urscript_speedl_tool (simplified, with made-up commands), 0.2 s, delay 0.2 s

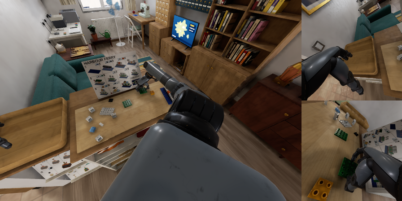R -72 633 635, -1 100 -1, -98 -2 -22, 32, tips 17 14 109, 27 81 112, 6 44 67, -13 41 59. L -519 345 125, 0 100 0, 85 0 -53, 96, tips 17 13 122, 29 -106 123, 6 -107 125, -18 -107 121. Base. Head -58 51. Camera 656, 0 78 63, 100 0 0

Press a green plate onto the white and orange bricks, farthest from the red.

right: speedl(in_tool([0.040, -0.146, -0.091, 0.00, 0.00, 0.00]), a=5)
right: rq_move(209)
right: set_thumb([0.000, 0.000, 0.000])
right: set_index([0.000, 0.000, 0.000])
right: set_middle([0.000, 0.000, 0.000])
right: set_ring([0.000, 0.000, 0.000])
left: speedl(in_tool([0.000, 0.000, 0.000, 0.00, 0.00, 0.00]), a=5)
left: rq_move(0)
left: set_thumb([0.000, 0.000, 0.000])
left: set_index([0.000, 0.000, 0.000])
left: set_middle([0.000, 0.000, 0.000])
left: set_ring([0.000, 0.000, 0.000])
set_base([0.000, 0.000, 0.00])
set_head([0.00, 0.00])
